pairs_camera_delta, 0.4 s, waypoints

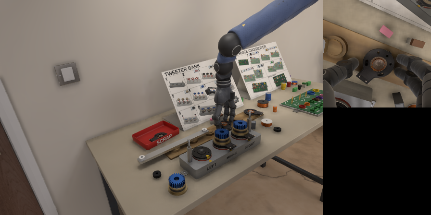R 288 67 988, 12 91 39, 65 -37 67, 74, tips 0 -49 177, 15 49 178, -15 48 178. Base. Camera 1382, -11 -91 -40

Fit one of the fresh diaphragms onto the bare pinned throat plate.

position x=+0 y=+2 z=+1 rotation rx=-0.1 ry=-0.4 rz=-0.2 grip=-5 thumb thumb_x=+0 thumb_y=+4 thumb_z=+0 index index_x=+0 index_y=-3 index_z=+0 middle middle_x=+0 middle_y=-3 middle_z=+0 | base forward=+0 left=+0 turn_left=+0.0
